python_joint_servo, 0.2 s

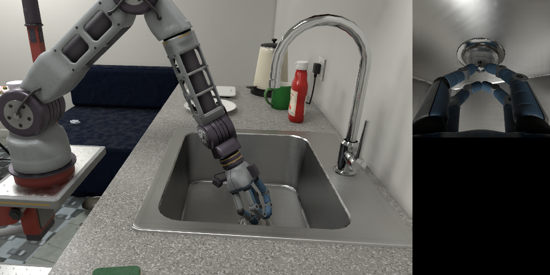R joints 2 41 116 -124 16 55, 922 -76 36, 51 -25 -83, 43 90 -1, 15, tips 18 -16 146, 18 15 146, -18 6 143, -18 -6 143. Torso joints 343. Base. Camera 821 -804 545, -6 92 -38, 100 7 2
arm.servo_j([0.027, 0.721, 2.028, -2.162, 0.287, 0.961])
arm.gripper.move(0.015)
arm.move_thumb(0.018, -0.016, 0.146)
arm.move_index(0.018, 0.015, 0.146)
arm.move_middle(-0.018, 0.006, 0.143)
arm.move_ring(-0.018, -0.006, 0.143)
torso.move(0.343)
base.move(0.000, 0.000, 0.000)

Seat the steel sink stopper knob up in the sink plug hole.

arm.servo_j([0.027, 0.716, 2.029, -2.155, 0.286, 0.953])
arm.gripper.move(0.016)
arm.move_thumb(0.018, -0.017, 0.146)
arm.move_middle(-0.018, 0.007, 0.142)
arm.move_ring(-0.018, -0.007, 0.142)
